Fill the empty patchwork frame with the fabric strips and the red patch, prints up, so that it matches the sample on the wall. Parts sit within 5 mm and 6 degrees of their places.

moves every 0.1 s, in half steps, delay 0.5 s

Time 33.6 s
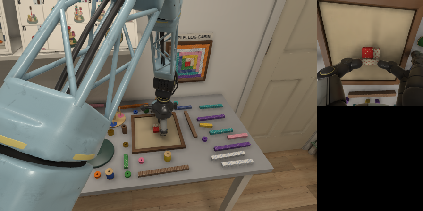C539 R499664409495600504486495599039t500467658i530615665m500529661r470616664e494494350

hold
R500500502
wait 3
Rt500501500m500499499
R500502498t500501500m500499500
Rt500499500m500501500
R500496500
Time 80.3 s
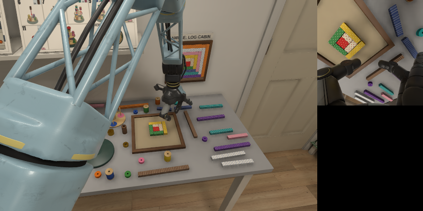C539 R515653421506600497574498568036t500468657i530624657m500527660r470625657e491495351

R503502526494564498500t500505500
R498502528494564498500t500505500
R497502526494564498500t500500499
R495500526494564500500t500501498i500499501m500496498r500498501
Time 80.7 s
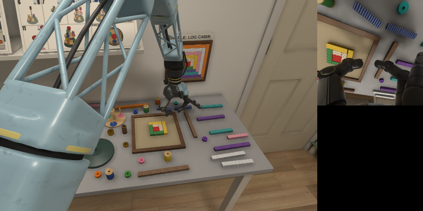C539 R518653426506599491595497531025t500472658i530624657m500520660r470625657e485501357

R491502526494564500500t500501500i500500499m500501500r500500499
R487504527496564502500t500501500m500499500r500500499
R483504527496564502500t500502501i500502498m500502501r500502499
R483502525494564504500t500502500i500505496r500501500
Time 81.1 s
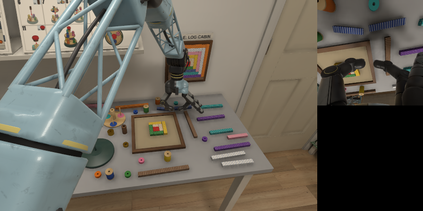C539 R518653432501599484597495476018t500477658i530624657m500519660r470625657e481510363

R479504525494566504500
R475506525496566504500i500502498
R473506525498564504500
R471508524498562506500r500501499
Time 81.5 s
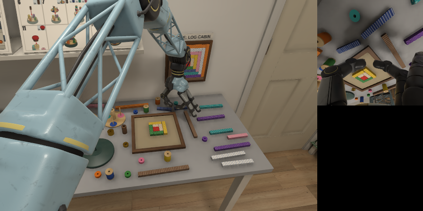C539 R515654437493598482578494438017t500477658i530621661m500518660r470624657e480518366

R471512522498560506500
R477514519500550504500
R485516513500534504500
R494516508500520502500
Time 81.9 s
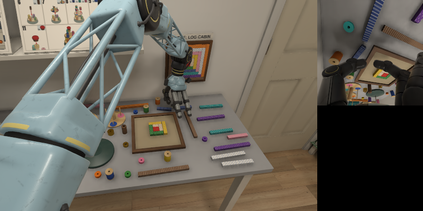C539 R509655444481597484533491406016t500479658i530624657m500519660r470624658e479523368

hold
hold
hold
hold
